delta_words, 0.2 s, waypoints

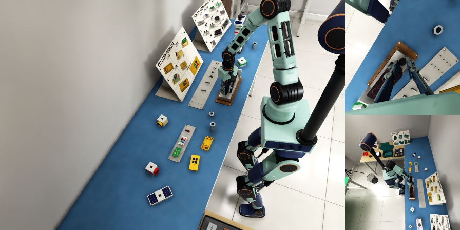R 233 1158 1124, 1 100 0, -88 0 -48, 23. Base. Camera 2036, -6 77 63, 100 8 0

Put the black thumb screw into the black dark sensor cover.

R down 7 near 1 tipaway 0 close 10 B500500500
